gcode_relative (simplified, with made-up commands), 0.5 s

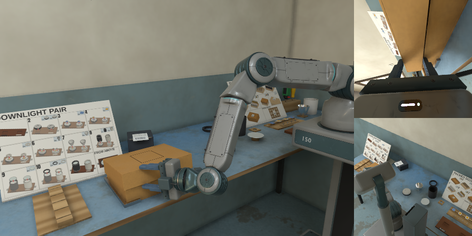R 741 -253 85, 48 -86 -16, 0 18 -98, 53. Base. Camera 1029 391 469, -52 -81 -27, -84 55 -3

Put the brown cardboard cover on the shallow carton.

G91 G1 X0.1 Y0.2 Z-6.5 A-1.0 B-0.1 C-0.1 S51.8
